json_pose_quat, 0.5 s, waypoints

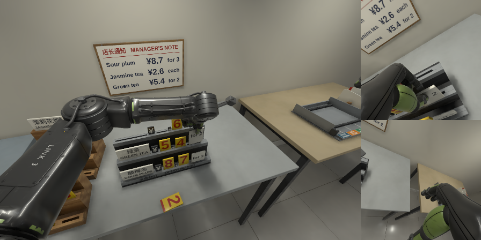R 412 -339 475, 0 0 -100, 100 0 0, 96, tips 15 -12 123, 21 106 124, 4 106 125, -13 107 122, -28 104 102. L 581 15 197, 9 -9 -99, -86 -50 -3, 0, tips 15 -38 124, 16 -55 125, 6 -45 64, -10 -42 58, -21 -41 52. Base. Head 9 37. Camera 110 9 608, 79 12 -61, 15 -99 0
{"right": {"position": [0.412, -0.339, 0.475], "rotation": [0.002, -0.708, -0.707, 0.000], "gripper": 0.096, "thumb": [0.015, -0.012, 0.123], "index": [0.021, 0.106, 0.124], "middle": [0.004, 0.106, 0.125], "ring": [-0.013, 0.107, 0.122], "little": [-0.028, 0.104, 0.102]}, "left": {"position": [0.581, 0.015, 0.197], "rotation": [0.017, 0.865, -0.497, 0.060], "gripper": 0.000, "thumb": [0.015, -0.038, 0.124], "index": [0.016, -0.055, 0.125], "middle": [0.006, -0.045, 0.064], "ring": [-0.010, -0.042, 0.058], "little": [-0.021, -0.041, 0.052]}, "base": [0.000, 0.000, 0.000], "head": [0.150, 0.651]}

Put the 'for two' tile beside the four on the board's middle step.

{"right": {"position": [0.412, -0.338, 0.475], "rotation": [0.001, -0.708, -0.707, 0.000]}, "left": {"position": [0.602, 0.019, 0.184], "rotation": [0.018, 0.862, -0.502, 0.064], "thumb": [0.016, -0.045, 0.122], "index": [0.017, -0.048, 0.123], "ring": [-0.010, -0.041, 0.058]}}
